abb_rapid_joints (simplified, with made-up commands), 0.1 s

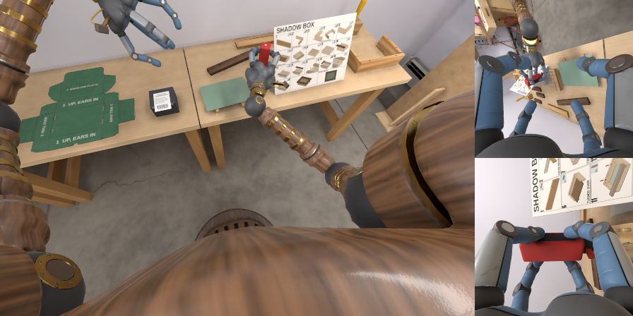R joints 70 32 -97 116 -48 -67 -64, 780 -325 205, 90 -43 -2, 30 66 -69, 54, tips 0 -36 177, 38 0 177, -1 37 177, -39 1 177. L joints 35 78 -64 81 114 -93 -16, 725 57 366, -24 -66 -71, -49 71 -50, 114, tips 0 66 179, 67 0 179, 0 -67 179, -66 0 178. Torso joints 320. Base. Camera 96 -16 742, 40 -11 -91, -26 -97 0
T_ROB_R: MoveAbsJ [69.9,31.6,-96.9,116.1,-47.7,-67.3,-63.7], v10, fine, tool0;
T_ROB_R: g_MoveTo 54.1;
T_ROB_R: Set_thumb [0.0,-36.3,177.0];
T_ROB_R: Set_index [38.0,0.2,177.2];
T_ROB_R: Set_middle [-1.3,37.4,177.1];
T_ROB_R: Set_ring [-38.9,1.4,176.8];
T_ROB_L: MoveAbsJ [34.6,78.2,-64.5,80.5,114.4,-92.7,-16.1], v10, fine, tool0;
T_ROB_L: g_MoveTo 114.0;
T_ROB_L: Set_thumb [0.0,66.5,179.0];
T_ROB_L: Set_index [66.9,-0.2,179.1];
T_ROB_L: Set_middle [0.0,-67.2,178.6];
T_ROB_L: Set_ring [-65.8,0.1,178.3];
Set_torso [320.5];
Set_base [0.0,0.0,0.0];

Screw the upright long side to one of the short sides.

T_ROB_R: MoveAbsJ [69.1,32.0,-95.8,117.0,-46.8,-68.0,-64.8], v60, fine, tool0;
T_ROB_R: g_MoveTo 39.1;
T_ROB_R: Set_thumb [-3.0,-8.5,162.0];
T_ROB_R: Set_index [-6.1,20.2,147.2];
T_ROB_R: Set_middle [17.3,-7.8,146.1];
T_ROB_R: Set_ring [5.1,-12.4,148.8];
T_ROB_L: MoveAbsJ [34.7,78.2,-64.5,80.7,114.4,-92.7,-16.0], v10, fine, tool0;
T_ROB_L: g_MoveTo 113.7;
T_ROB_L: Set_thumb [0.0,66.1,179.1];
T_ROB_L: Set_index [66.7,-0.3,179.0];
T_ROB_L: Set_middle [0.2,-66.8,178.6];
T_ROB_L: Set_ring [-66.7,0.2,178.3];
